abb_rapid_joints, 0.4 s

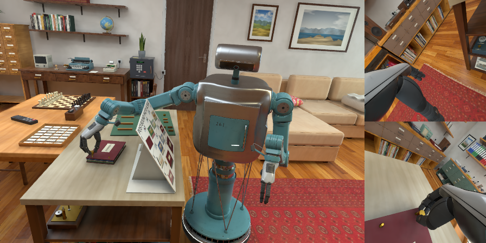R joints 7 64 23 101 44 -79 38, 472 -595 853, 0 0 -100, 78 -63 0, 11, tips 16 32 124, 24 57 125, 6 58 125. L joints 6 11 -13 144 1 -108 17, 368 195 760, -17 0 -99, -99 0 17, 96, tips 15 12 123, 21 -106 124, 4 -106 125. Torso joints 198. Base. Camera 1287 37 1388, -91 -23 -36, -27 96 6
T_ROB_R: MoveAbsJ [6.6,64.4,22.5,100.8,43.7,-79.1,38.0], vmax, fine, tool0;
T_ROB_R: g_MoveTo 10.5;
T_ROB_R: Set_thumb [16.2,32.0,123.9];
T_ROB_R: Set_index [24.0,57.4,125.1];
T_ROB_R: Set_middle [5.9,57.7,125.0];
T_ROB_L: MoveAbsJ [6.1,10.6,-13.0,144.0,1.3,-108.0,17.1], vmax, fine, tool0;
T_ROB_L: g_MoveTo 96.0;
T_ROB_L: Set_thumb [15.1,12.0,123.1];
T_ROB_L: Set_index [21.2,-105.7,124.2];
T_ROB_L: Set_middle [4.1,-106.2,125.3];
Set_torso [198.4];
Set_base [0.0,0.0,0.0];

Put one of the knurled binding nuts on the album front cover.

T_ROB_R: MoveAbsJ [7.4,63.9,20.3,100.9,42.7,-78.3,39.1], vmax, fine, tool0;
T_ROB_R: g_MoveTo 0.0;
T_ROB_R: Set_thumb [17.2,44.7,120.0];
T_ROB_R: Set_index [22.8,50.9,123.4];
T_ROB_R: Set_middle [6.2,52.7,122.8];
